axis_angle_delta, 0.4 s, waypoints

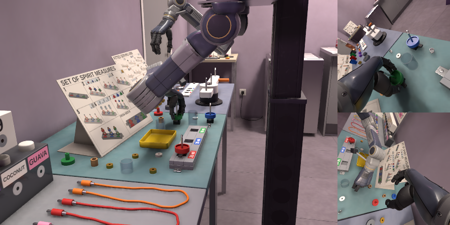R 392 -268 313, 0 0 -100, 50 87 0, 54, tips 15 12 124, 24 81 126, 6 81 126, -10 41 66, -22 39 60. L 313 -168 44, 0 0 -100, 31 95 0, 41, tips 15 -19 124, 24 -75 125, 7 -75 125, -10 -40 63, -21 -39 57. Base. Camera -16 1117 447, 26 -92 -28, -96 -26 -4

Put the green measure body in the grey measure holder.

right position: 0.0 0.0 0.0; gripper: 5.4; thumb: 0.0 0.0 0.0; index: 0.0 0.1 0.0; middle: 0.0 0.0 0.0; ring: 0.0 0.0 -0.1; little: 0.0 0.0 0.0
left position: 0.0 0.0 2.3; rotation: -0.42 0.91 0.00 0.5; gripper: 2.7; thumb: 0.1 -1.6 -0.3; index: -0.1 1.1 -0.2; middle: 0.0 0.9 -0.2; ring: 0.0 0.0 -0.4; little: 0.0 -0.1 -0.3
base: 0.0 0.0 0.0
